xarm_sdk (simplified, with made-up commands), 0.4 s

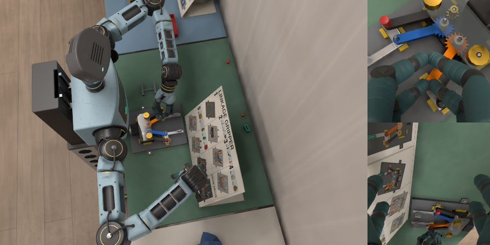R 321 -323 146, -4 26 -96, -99 -17 0, 103, tips 19 -60 131, 19 59 131, -19 60 131, -19 -60 131. L 251 -13 63, -35 -49 -80, -81 58 -1, 0, tips 19 5 131, 19 -6 132, -19 -6 130, -19 6 130. Base. Camera 275 -578 1371, 5 36 -93, 98 -18 -2
right.set_servo_cartesian([320.8, -323.4, 145.7, -179.8, 15.2, -80.3])
right.set_gripper_position(783)
right.move_thumb(18.6, -59.8, 131.2)
right.move_index(18.6, 59.4, 130.8)
right.move_middle(-18.6, 59.6, 130.6)
right.move_ring(-18.6, -59.6, 131.3)
left.set_servo_cartesian([251.2, -13.4, 62.8, -179.6, -36.9, -125.8])
left.set_gripper_position(0)
left.move_thumb(18.8, 5.0, 131.3)
left.move_index(18.6, -6.1, 131.9)
left.move_middle(-18.6, -5.7, 130.0)
left.move_ring(-18.6, 5.9, 130.1)
base.move(0.0, 0.0, 0.0)

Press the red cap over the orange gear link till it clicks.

right.set_servo_cartesian([321.9, -323.2, 145.7, -179.9, 15.2, -80.3])
right.set_gripper_position(787)
right.move_thumb(18.5, -59.7, 131.3)
right.move_index(18.6, 60.3, 131.0)
right.move_middle(-18.6, 60.5, 130.8)
right.move_ring(-18.6, -59.5, 131.4)
left.set_servo_cartesian([254.7, -11.7, 65.1, -179.6, -37.3, -124.8])
left.move_thumb(18.8, 3.7, 129.5)
left.move_index(18.6, -1.7, 129.0)
left.move_middle(-18.6, -3.8, 128.6)
left.move_ring(-18.6, 3.5, 128.9)
base.move(-0.1, -0.1, 0.0)
